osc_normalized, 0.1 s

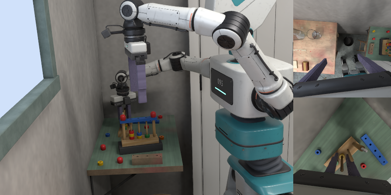R 425 -626 37, 0 0 -100, -94 -35 0, 32. L 474 121 415, 0 0 -100, 0 -100 0, 128. Base. Camera 674 1291 750, -18 -94 -28, -98 21 -6

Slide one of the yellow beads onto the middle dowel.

[-0.001, 0.001, 0.021, 0.000, 0.000, 0.000, 0.49, 0.000, 0.000, 0.000, 0.000, 0.000, 0.000, -1.00, 0.000, 0.000, 0.000]
